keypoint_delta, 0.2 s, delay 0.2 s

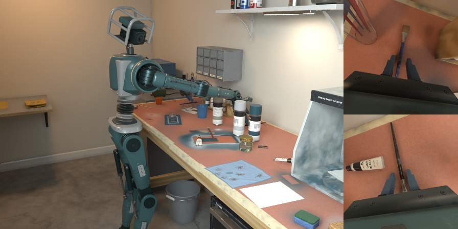R 477 641 2026, 42 89 16, 36 0 -93, 30. L 153 635 2632, 49 83 27, 48 0 -88, 30. Base. Camera 668, 0 28 96, 100 1 0

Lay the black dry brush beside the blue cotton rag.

R500508500 L500500500
